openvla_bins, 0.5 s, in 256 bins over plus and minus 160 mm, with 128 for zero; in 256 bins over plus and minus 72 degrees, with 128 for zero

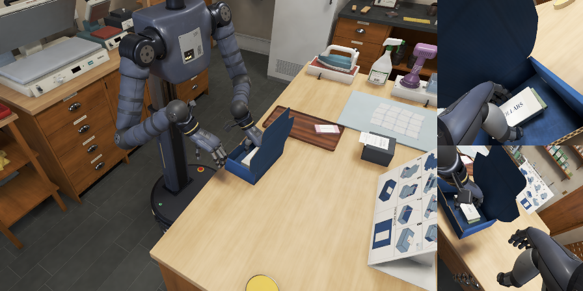R -30 49 1050, 0 79 61, 97 15 -19, 67, tips 15 6 125, 21 88 125, 4 89 125, -12 89 122, -28 91 109. L 159 46 1255, 2 74 67, -78 -40 47, 67, tips 15 -5 124, 21 -88 125, 4 -88 126, -12 -88 122, -27 -88 109. Base. Camera 1799, -1 -74 -68

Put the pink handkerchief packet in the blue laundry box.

128 128 128 128 128 128 179 128 128 128 128 128 128 128 128 128 128 128 128 128 128 128 128 100 102 128 128 128 179 128 128 128 128 128 128 128 128 128 128 128 128 128 128 128 128 128 128
